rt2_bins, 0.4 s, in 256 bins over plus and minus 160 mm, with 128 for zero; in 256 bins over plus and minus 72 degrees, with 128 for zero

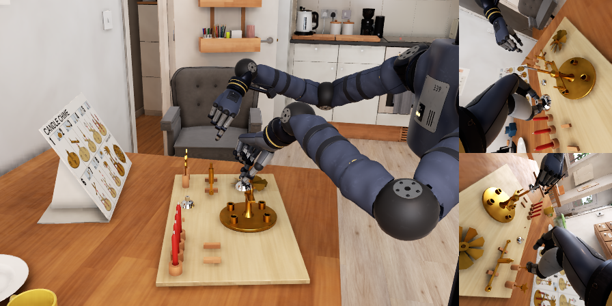R 626 -236 185, 43 3 -90, 9 99 8, 19, tips 15 23 124, 16 70 125, 7 43 75, -10 40 66, -21 39 59. L 556 47 172, 47 6 -88, -26 96 -7, 2, tips 15 -35 124, 16 -58 125, 7 -45 63, -10 -42 56, -22 -42 51. Base. Camera 582 1019 592, 1 -94 -35, -100 -1 1

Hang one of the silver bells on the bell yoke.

0 128 128 128 128 128 128 205 128 128 128 128 128 128 128 128 128 128 128 128 128 128 128 113 104 121 128 129 121 255 128 128 128 128 128 128 128 128 128 128 127 127 128 128 128 128 128 128
